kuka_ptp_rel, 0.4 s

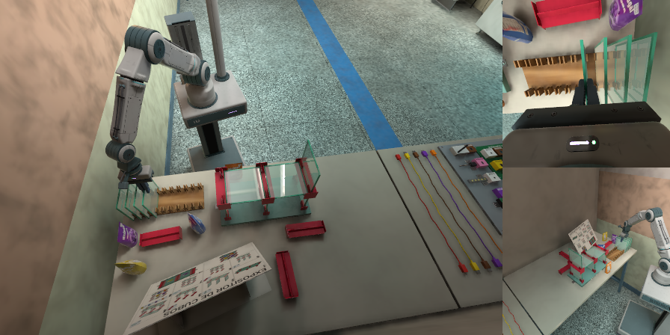R joints 34 38 -6 95 13 39 -36, 522 -349 991, 16 -4 -99, -21 -98 1, 4. Torso joints 594. Base. Camera 1059 -78 1825, -50 17 -85, 35 94 -1

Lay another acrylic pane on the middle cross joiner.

PTP_REL {A1 -0.67, A2 -3.38, A3 -0.77, A4 -1.64, A5 -0.91, A6 5.16, A7 1.23}
GRIP(0.0)
